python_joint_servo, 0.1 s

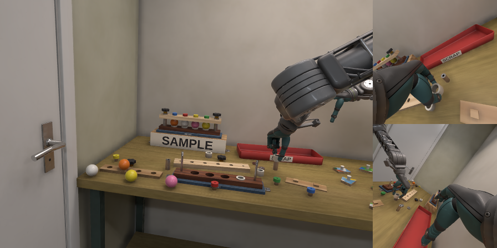R joints -44 31 25 139 83 -44 -47, 355 -263 1097, 38 32 -87, 67 55 50, 96, tips 15 -12 123, 21 106 124, 4 106 125, -13 107 122. L joints 52 39 -92 111 24 -50 50, 425 24 940, 0 0 -100, -77 64 0, 13, tips 15 -27 124, 16 -66 125, 6 -45 62, -10 -43 55. Torso joints 527. Base. Camera 85 999 1263, 63 -75 -22, -76 -65 6
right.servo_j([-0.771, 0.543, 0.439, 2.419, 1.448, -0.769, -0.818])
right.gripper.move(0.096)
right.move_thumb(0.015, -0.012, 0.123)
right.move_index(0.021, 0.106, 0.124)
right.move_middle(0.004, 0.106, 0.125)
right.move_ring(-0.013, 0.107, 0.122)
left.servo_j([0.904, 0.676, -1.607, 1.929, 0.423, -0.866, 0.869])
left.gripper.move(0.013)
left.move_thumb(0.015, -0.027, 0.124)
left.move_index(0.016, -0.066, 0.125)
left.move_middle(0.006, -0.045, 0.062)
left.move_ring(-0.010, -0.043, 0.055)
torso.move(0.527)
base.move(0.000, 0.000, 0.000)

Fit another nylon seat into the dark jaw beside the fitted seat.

right.servo_j([-0.771, 0.544, 0.439, 2.419, 1.447, -0.769, -0.816])
left.servo_j([0.905, 0.789, -1.574, 1.945, 0.455, -0.828, 0.865])
left.gripper.move(0.000)
left.move_thumb(0.017, -0.051, 0.115)
left.move_index(0.019, -0.042, 0.116)
left.move_middle(0.007, -0.045, 0.062)
left.move_ring(-0.010, -0.042, 0.056)
